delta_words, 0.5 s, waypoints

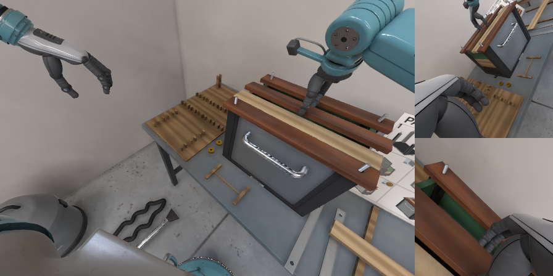R 286 271 358, -9 99 -11, 70 14 70, 47, tips 15 13 124, 24 75 125, 6 75 125. L -307 219 359, 0 100 0, -94 0 -34, 60, tips 15 -10 124, 24 -84 125, 7 -84 125. Base. Head 20 49. Camera 559, 0 75 66, 100 0 0

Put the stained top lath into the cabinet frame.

R right 1 down 6 away 1 tipnear 3 tipleft 3 close 15t501517497i499491498m500492498 L right 0 open 1t500501500i500500500m500500500 B500500500 E499500
